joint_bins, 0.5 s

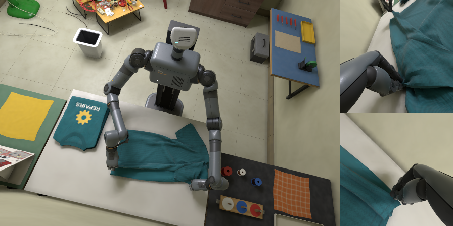R joints 30 35 -28 93 29 -57 23, 694 -184 66, 18 5 -98, 95 26 18, 0, tips 14 49 122, 24 50 124, 6 54 128, -13 48 121. L joints 49 34 -7 44 72 -85 -76, 675 330 19, 3 -5 -100, -34 94 -6, 0, tips 16 -38 124, 24 -52 125, 6 -47 124, -13 -48 121. Torso joints 621. Base. Camera 793 24 1324, -40 3 -92, -24 96 13

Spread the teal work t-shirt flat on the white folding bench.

128 128 128 128 128 128 128 0 128 128 128 128 128 128 128 128 128 128 128 128 124 131 135 148 127 128 149 0 128 128 128 128 128 128 128 128 128 128 128 128 128 128 128 128
